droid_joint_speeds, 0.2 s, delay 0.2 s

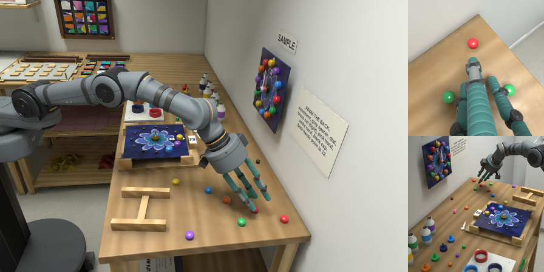R joints 16 11 64 41 -8 43 -46, 829 -349 40, 56 -25 -79, 0 -95 31, 42. Torso joints 643. Camera 551 -884 591, 18 83 -52, 98 -17 6

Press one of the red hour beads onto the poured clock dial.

[-0.04, 0.03, 0.08, 0.07, 0.05, -0.17, 0.05, 0.67, 0.000]
